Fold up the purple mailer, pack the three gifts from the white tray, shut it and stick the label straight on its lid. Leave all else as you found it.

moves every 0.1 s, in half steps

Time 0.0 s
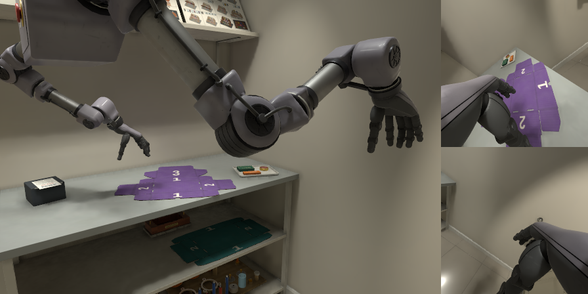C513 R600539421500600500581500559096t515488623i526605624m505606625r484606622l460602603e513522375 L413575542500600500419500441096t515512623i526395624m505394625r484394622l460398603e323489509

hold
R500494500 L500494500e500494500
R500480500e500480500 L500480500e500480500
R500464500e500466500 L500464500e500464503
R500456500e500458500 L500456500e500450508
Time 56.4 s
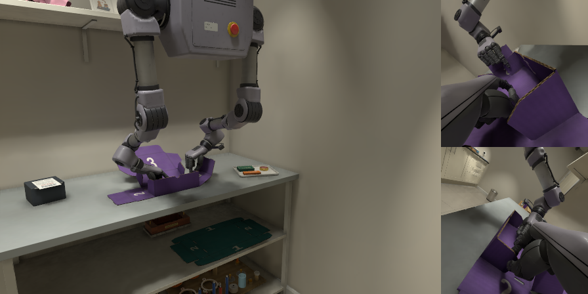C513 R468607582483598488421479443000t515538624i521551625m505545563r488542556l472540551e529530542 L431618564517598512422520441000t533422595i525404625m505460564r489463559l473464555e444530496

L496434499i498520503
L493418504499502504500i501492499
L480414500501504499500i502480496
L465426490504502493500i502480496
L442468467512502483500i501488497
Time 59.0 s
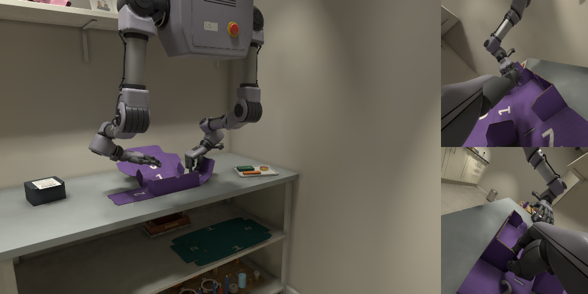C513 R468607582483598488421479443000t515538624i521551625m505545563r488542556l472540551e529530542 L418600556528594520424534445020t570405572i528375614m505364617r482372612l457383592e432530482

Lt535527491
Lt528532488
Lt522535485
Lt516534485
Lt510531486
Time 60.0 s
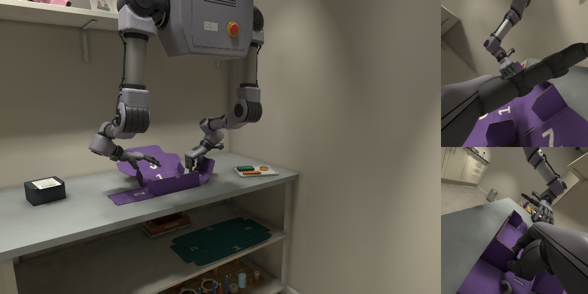C513 R468607582483598488421479443000t515538624i521551625m505545563r488542556l472540551e529530542 L417600556528594520424534445096t623494535i528373613m505368618r482373613l457384592e432530482

L490518535509498492500
L484522544509498489500
L485524545509498489500
L484524544507498490500
L487522541507498490500
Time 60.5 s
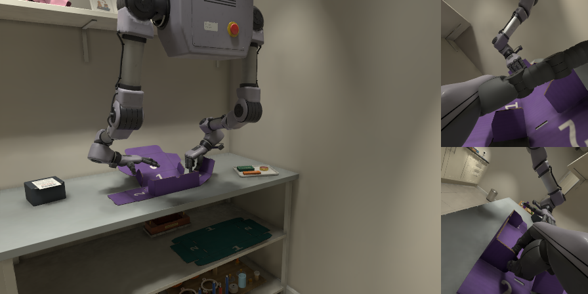C513 R468607582483598488421479443000t515538624i521551625m505545563r488542556l472540551e529530542 L414606568536589527429545446096t622499532i528373613m505368618r482373613l457384592e423529496

L491512528506498494500
hold
L501502499
hold
hold
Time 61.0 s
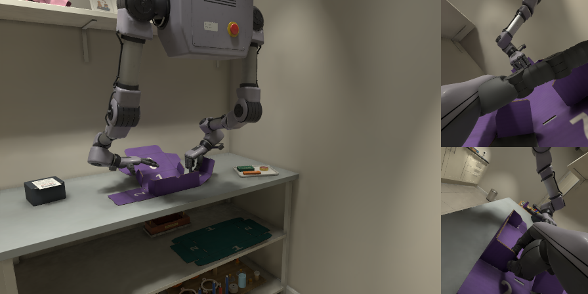C513 R468607582483598488421479443000t515538624i521551625m505545563r488542556l472540551e529530542 L413608571538588530431548447096t622499532i528373613m505368618r482373613l457384592e419528501

L503508497
L504518496
L504524496
L503524497
L504522493
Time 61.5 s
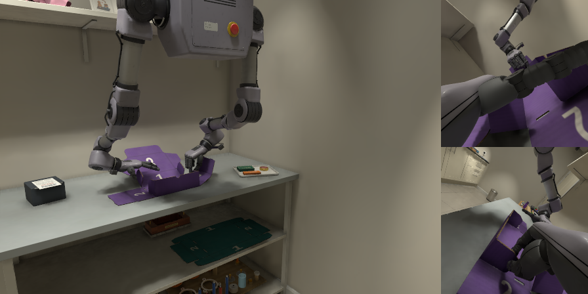C513 R468607582483598488421479443000t515538624i521551625m505545563r488542556l472540551e529530542 L414612570538587530431548447096t622499532i528373613m505368618r482373613l457384592e417527504

L507518490
L511514486
L513510485
L514508483
L516506482
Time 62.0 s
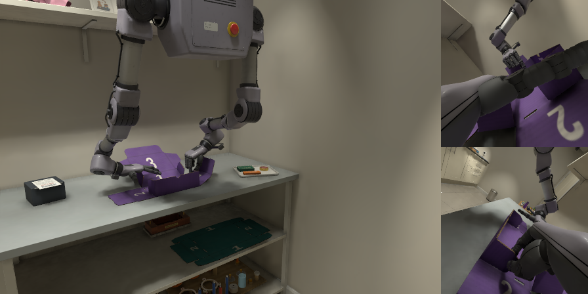C513 R468607582483598488421479443000t515538624i521551625m505545563r488542556l472540551e529530542 L417616567538588530430548447096t622499532i528373613m505368618r482373613l457384592e418527503

L519506479
L523508475
L527514473499500499500
L529516472
L526516472
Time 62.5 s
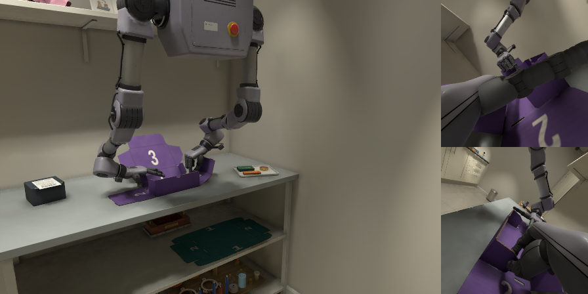C513 R468607582483598488421479443000t515538624i521551625m505545563r488542556l472540551e529529542 L422617562538588530430548447096t622499532i528373613m505368618r482373612l457384592e424529497

L526516469
L526518469l500501501
Rt502507498r500501500 L527520471l500502502
L527524471l501503503
L523526472l501504504
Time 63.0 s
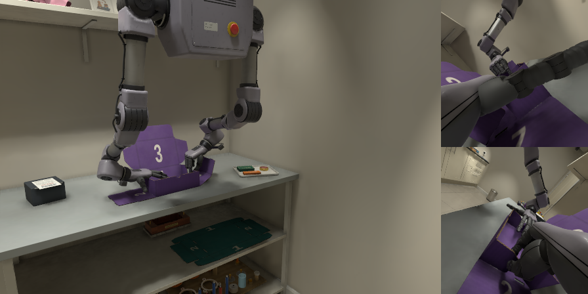C513 R468607582483598488421479443000t515538624i521551625m505545563r488543556l472540551e529529542 L428618555536588532429548448096t622499532i528373613m505368618r482373612l457384592e429530490

L513526482501498499500
L504522493504500501500
L501518493501500501500l500498498
Ll499496495
hold
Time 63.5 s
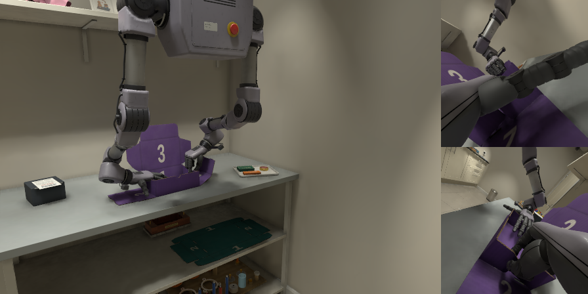C513 R468607582483598488421479443000t515537624i521551625m505545563r488543556l472540551e529529542 L429620554533588535428547449096t622499532i528373613m505368618r482373612l457385594e431530488

L506516492499500496500l499495495
hold
Ll499496495
Ll499496495
Rt501505498i500494498 Ll499496495
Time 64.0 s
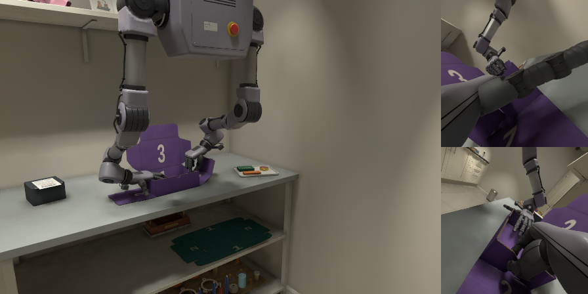C513 R468607582483598488421479443000t515537624i521551625m505545563r488543556l472540551e529530542 L429620555533588535428547450096t622499532i528373613m505368618r482373612l456380588e431530488

R503500497t500501500i500499500
R503498497t500499500i500501500
R503496497
R503490497t500499500
R501478499t500499500i500501500
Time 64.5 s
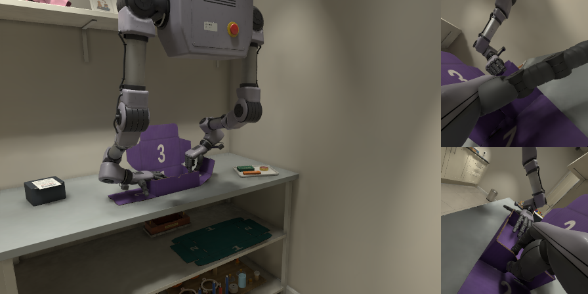C513 R468606582483598488421479443000t515536624i521552625m505545563r488543556l472540551e529529542 L429620555533588535428547449096t622499532i528373613m505368618r482373612l455377584e430530489

R503460500t500496500i500504500
R506430503t500493500i501510500m500499504r500498504l500499503
R515416510t500489500i501513500m500498507r500499505l500499504
R541434536496498504500t500490500i501512500m500498507r500499505l500499504
R563460559493496507500m500500506r500499505l500499504
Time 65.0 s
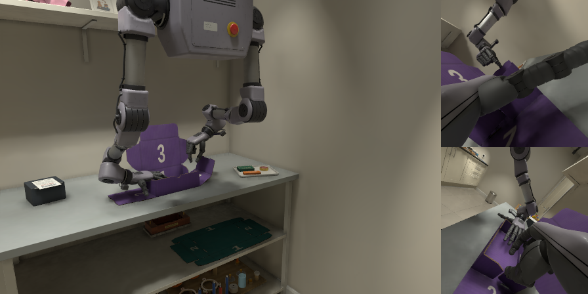C513 R472589585482597487421478442014t515525624i522566625m505543569r488542561l473539555e536529541 L429620554533588535428547449096t622499532i528373613m505368618r482373612l455377584e430530489

R574470570493494507500t500498500m500500504r500499505l500499504
R573474569493494507500m500500503l500499504
R573484569494496508500m500500502
R571504565494498508500
R567534555493498507500
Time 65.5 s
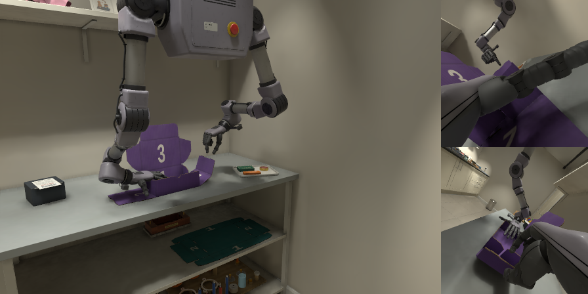C513 R491584604476595481426469441018t515523624i522569625m505543574r489541566l473538560e560524566 L429620555533588535428547450096t622499532i528373613m505368618r482373612l455377584e430530489

R553556543494500506500
R531574523496500504500
R511582506497500503500
R500586494497500503500
R497572491
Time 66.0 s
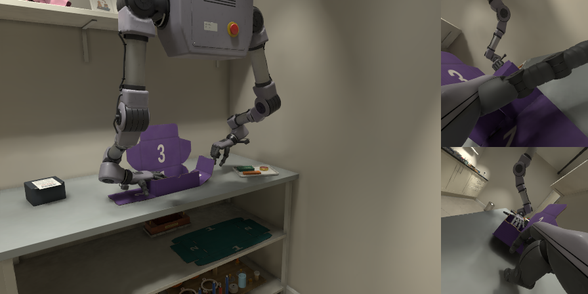C513 R498604610471593477428463442018t515523624i522569625m505543574r489541566l473538560e552525576 L429620554533588535428547449096t622499532i528373613m505368618r482373612l455377584e430530489

R497542494500500500500
hold
hold
R503500497
hold
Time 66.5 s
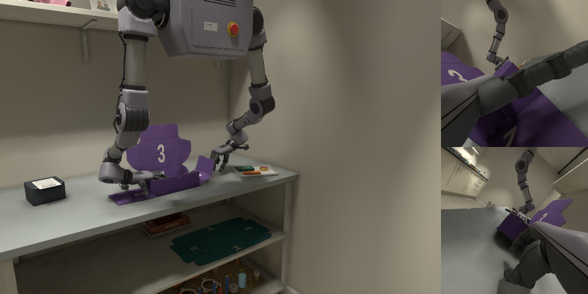C513 R497609610471593477428462442018t515523624i522569625m505543574r489541566l473538560e548525577 L429620555533588535428547450096t622499532i528373613m505368618r482373612l455377584e430530489

hold
R504502496
hold
hold
hold
R466506468496500504500
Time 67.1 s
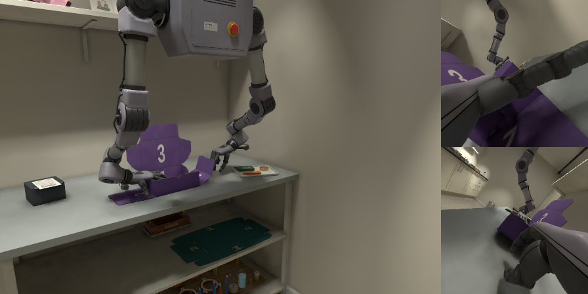C513 R498609609471593477428462442018t515523624i522569625m505543574r489541566l473538560e548525577 L429620555533588535428547450096t622499532i528373613m505368618r482373612l455377584e430530489

R436510443494500508500
R433496443494500508500
R457476461494500506500
R471470473496500504500i500501500
R469474471494500506500
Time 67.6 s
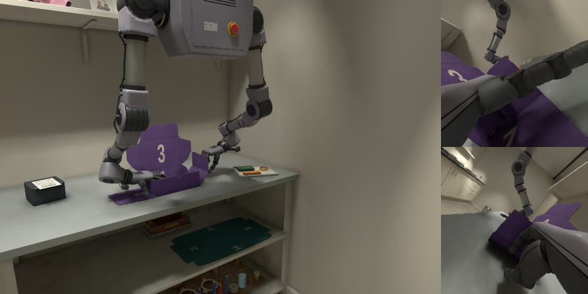C513 R483606598465590472430455444017t515523624i522568625m505543574r489541566l473538560e544528568 L429620555533588535428547450096t622499532i528373613m505368618r482373612l455377584e430530489

R469478471494500508500i500502501
R469480471494500508500
R472484474493500507500
R475484477493500507500
R479482481493500510500i500503500
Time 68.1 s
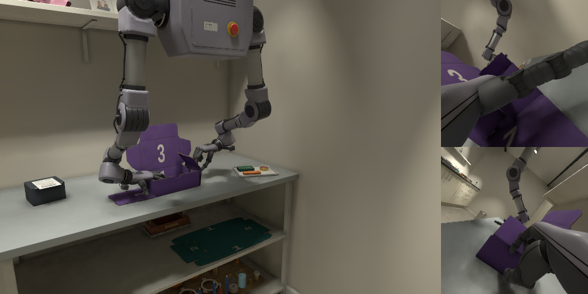C513 R475600591459585467433448447017t515523624i522568626m505543574r489541566l473538560e542529563 L429620555533588535428547450096t622499532i528373613m505368618r482373612l455377584e430530489

R483482483493500510500
R478488480494500506500
R472496474
R468504470503500497500i500503501
R471510470507500493500i500504501
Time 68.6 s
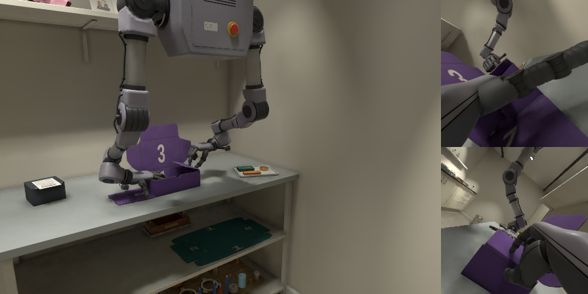C513 R468597585456583465436444448018t515523624i522569625m505543574r489541566l473538560e538530559 L429620555533588535428547450096t622499532i528373613m505368618r482373612l455377584e430530489

R482510481504500493500
hold
Rt501503500i500496499
R500502497t501508499i499491498m500500498r500500498l500500498
Ri499491498m500500497r500500497
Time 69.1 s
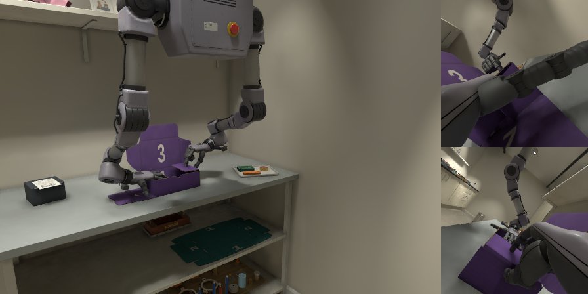C513 R466598584459585466434447447019t515523624i523570625m505543574r489541565l473538559e536530556 L429620555533588535428547450096t622499532i528373613m505368618r482373612l455377584e430530489

R503506494503500497500m500500497r500500497l500500497
R506514492506500494500m500500497r500500498
R509518489506500492500i500496499
R507520490
R507520493
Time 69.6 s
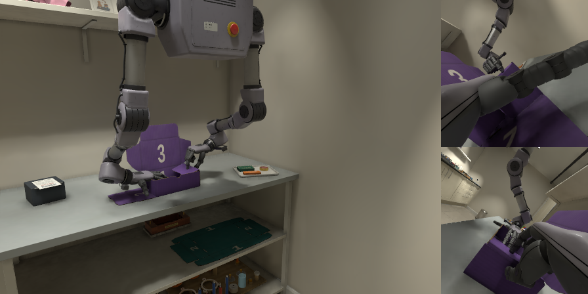C513 R466601583462587470432451445013t515527623i522567625m505543570r489541562l473538556e535530554 L429620555533588535428547450096t622499532i528373613m505368618r482373612l455377584e430530489

R509520494500500500500
R507520496
R507518496
R507516496t501501500i500496499
R506516497
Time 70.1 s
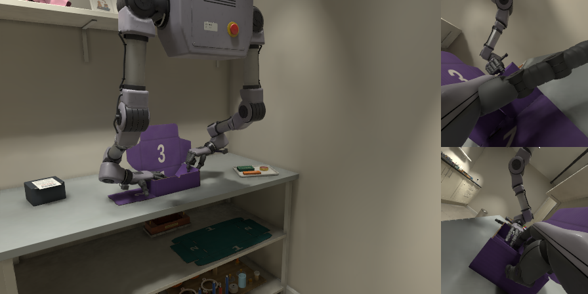C513 R467604583462587470432451445011t515529623i522566624m505543569r489541562l473538556e535530556 L429620555533588535428547449096t622499532i528373613m505368618r482373612l455377584e430530488

R507514499t500501500i500495499
R507514499t500504499i500493499r500500499l500500499
R507514499t499505499i499492499m500500499
R506512497t500506499i499491498l500501499
Rt500508499i499491498r500501499l500501499
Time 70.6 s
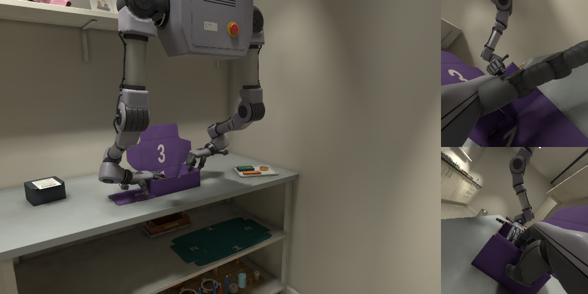C513 R467605583461587470432451445008t515531623i522563624m505545568r489541561l473538555e534530557 L429620554533588535428547449096t622499532i528373613m505368618r482373612l455377584e430530489

Rt500509498i499490497m500499499
Rt500511497i499489497r500501499l500500499
Rt500512497i499487496m500499499r500500499
Rt501512496i499486495m500499499r500500498l500500499
Rt501514496i499485495
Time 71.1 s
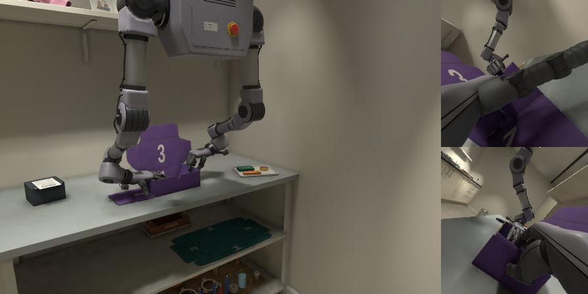C513 R468605584462587470432451445006t515532623i522562624m505545567r488542559l473539554e534530557 L429620555533588535428547449096t622499532i528373613m505368618r482373612l455377584e430530489

R501510496504500493500t501515495i499483494m500500498l500501499
R500512494512500483500t501516495m500500498r500501498l500501498
R497512491516500479500t501514496m500500498
R496514490517500478500t501513496i499485495m500500498r500501498
R496518490516500479500i499486495
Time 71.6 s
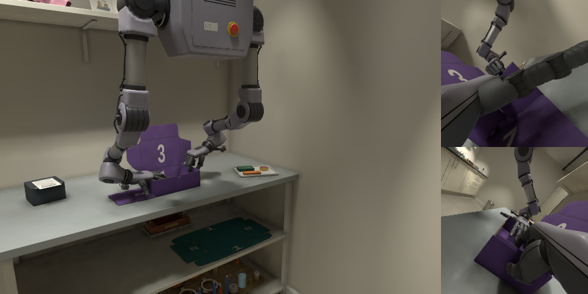C513 R467606583474594480426467441004t515533623i522560624m505545563r488543557l472540552e531530549 L429620555533588535428547449096t622499532i528373613m505368618r482373612l455377584e430530489

R496520490514500480500t502513496l500501499
R496524490514500480500
R496526490513500482500t502512496i499489496
R496528490509500489500
R497528491504498493500
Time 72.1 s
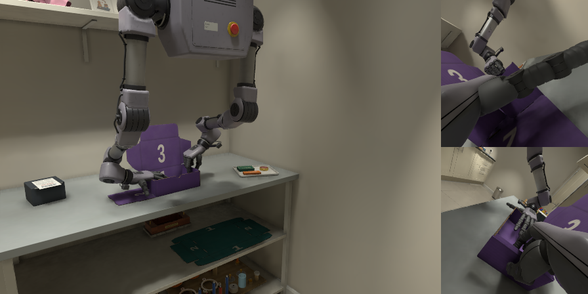C513 R467607583488599492423486438001t515534622i521555623m505545559r488543556l472541551e525529541 L429620555533588535428547449096t622499532i528373613m505368618r482373612l455377584e430530489

R497530491t501511497
hold
hold
R500528492496500501500t501511497i500496498m500500502 Ll500499498
R501524493494500503500t501505499i500498499
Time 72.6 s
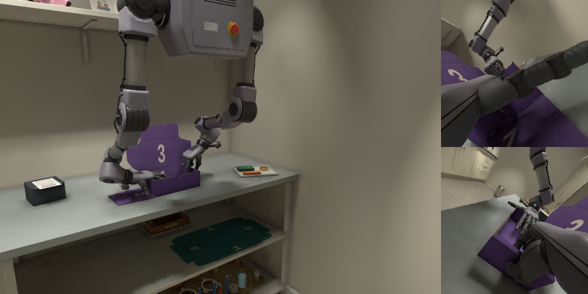C513 R467607583489599494423487438001t515533623i521553622m505545559r488543556l472541551e524529541 L429620555533588535428547449096t622499532i528373613m505368618r482373612l455377584e430530489

R501512493t500501500i500501500m500500501
R503498494496500499500t500501500
R504486496t500500499i500501500
R504474499497500500500
R506464500496500501500t500500499i500502500m500500501r500500501l500500501
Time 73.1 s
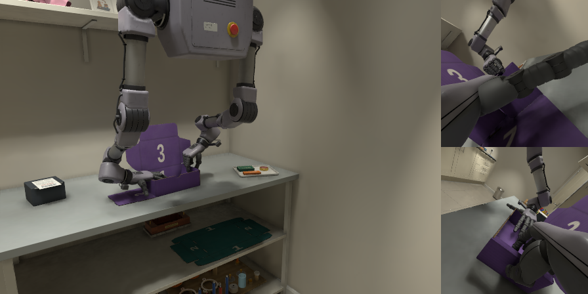C513 R467604583488599492423486438006t515529623i521557623m505545560r488543556l472541551e525529540 L429620554533588535428547449096t622499532i528373613m505368618r482373612l456378585e431530488

R504458499496500504500t500499500
R501454499494500506500i500501500 Ll499497496
R500458497491500508500t501501500
R494468494489500514500i500501500m500499502r500499501l500499501
R493480490486500517500t500499501i500505502m500498507r500498504l500498503 Ll500499498
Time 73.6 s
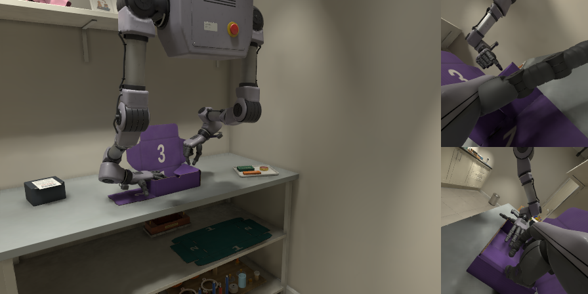C513 R466593582481597486424476439008t515528623i522558623m505545561r488543557l472540552e529529540 L429620554533588535428547449096t622499532i528373613m505368618r482373612l455375581e430530489

R492484489486500517500t500498501i501506502m500498508r500499505l501498505 Ll500499498
R490486490486500517500i501506502m500499509r500499506l500498505 Ll500498497
R496492493i500504501m500500506r500499505l500499504
R500498497497500503500m500501504
R500502497499500501500t500499500m500501502 Ll500499497
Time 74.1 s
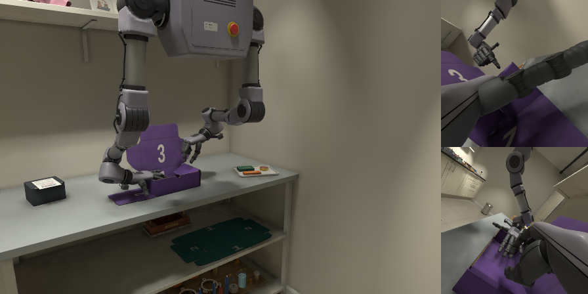C513 R464589580471593477428463442013t515526624i522566625m505543572r489540565l473538559e532529542 L429620554533588535428547449096t622499532i528373613m505368618r482373612l455373579e430530489

R501502499i500501500m500500502r500500501l500500501 Ll500499497
hold
R508500503t500498500i500503500 Ll499498496
R535498527501500499500
R564496552 Ll499497495
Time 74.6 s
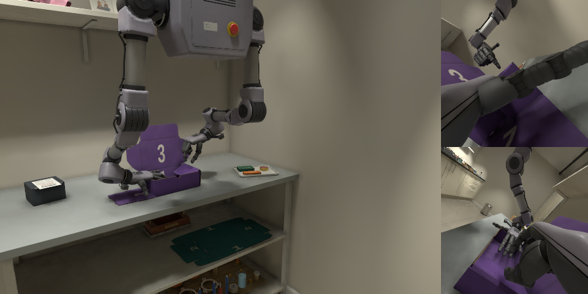C513 R466589582471593477428463442016t515525624i522569625m505543574r489540566l473538559e535530545 L429620554533588534428547449096t622499532i528373613m505368618r482373612l455373578e430530489

R580492567501500499500
R581492569501500499500
R578496566500500497500 Ll500499498
R577504562500500497500 Ll500499498
R562532549 Ll500499497
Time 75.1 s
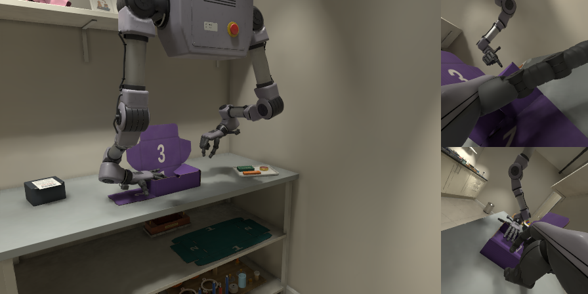C513 R487588600473594478427465442017t515524624i522569625m505543574r489540566l473538559e556526563 L429620554534588534428547449096t622499532i528373613m505368618r482373612l454370574e430530489

R543564533499500501500 Ll500498496
R520582514499500504500
R504584501497500506500 Ll500498496
R485570484494500506500 Ll500499497
R471548473494500506500 Ll500499497
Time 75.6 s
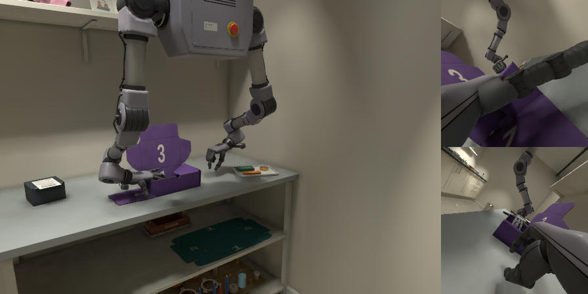C513 R491607604468591475429460443017t515524624i522569625m505543574r489540566l473538559e547527572 L429620554533588534428547449096t622499532i528373613m505368618r482373612l453368569e430530489

R465516467496500504500 Ll500499497
R466484468497500503500 Ll500498495
R468470470496500504500
R469472471496500507500
R471478473494500508500 Ll500499496
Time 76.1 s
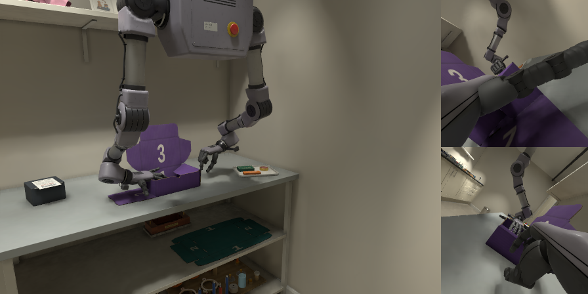C513 R481604596464589471431454444017t515524624i522569625m505543574r489540566l473538559e543529567 L429620554534588534428547449096t622499532i528373613m505368618r482373612l453368568e430530489

R472480471493500507500
R473482473493500507500 Ll500498496
R476484478494500508500 Ll500498495
R480484483493500510500
R483484483491500508500 Ll500499497
